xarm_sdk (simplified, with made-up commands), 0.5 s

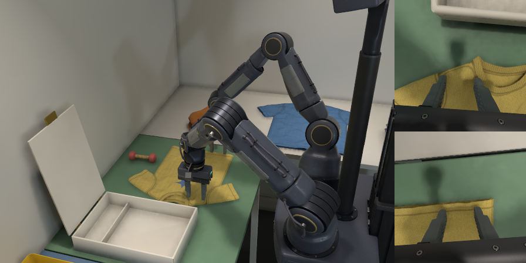R 462 -294 32, 0 0 -100, -100 0 0, 44. L 462 8 32, 0 -1 -100, 100 0 0, 44. Base. Camera 67 1131 984, 28 -82 -50, -95 -30 -3
right.set_servo_cartesian([462.3, -293.7, 31.9, 179.9, -0.3, -89.9])
right.set_gripper_position(341)
left.set_servo_cartesian([461.6, 8.2, 32.2, 179.9, 0.4, 89.8])
left.set_gripper_position(340)
base.move(0.0, 0.0, 0.0)

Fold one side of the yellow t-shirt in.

right.set_servo_cartesian([462.3, -293.9, 15.8, 179.9, -0.3, -89.9])
left.set_servo_cartesian([461.7, 8.6, 16.5, 179.9, 0.4, 89.8])
base.move(0.0, -0.1, 0.0)
